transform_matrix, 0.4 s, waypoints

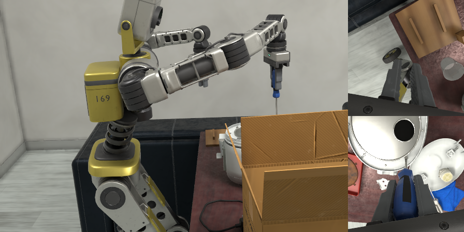R 511 28 323, 0 -2 -100, -18 98 -2, 24. L 290 390 243, -1 0 -100, 69 -73 0, 15. Base. Camera 128 -1618 817, 1 94 -33, 100 -4 -7
right matrix: -0.984 -0.178 0.000 0.511 -0.178 0.984 -0.021 0.028 0.003 -0.021 -1.000 0.323; gripper: 0.024
left matrix: 0.726 0.688 -0.006 0.290 0.688 -0.726 -0.001 0.390 -0.005 -0.003 -1.000 0.243; gripper: 0.015
base: 0.000 0.000 0.000

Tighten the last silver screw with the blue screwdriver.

right matrix: -0.756 0.654 -0.018 0.514 0.654 0.756 -0.026 0.029 -0.004 -0.031 -1.000 0.316; gripper: 0.000
left matrix: 0.726 0.688 -0.007 0.290 0.688 -0.726 -0.001 0.391 -0.006 -0.004 -1.000 0.243
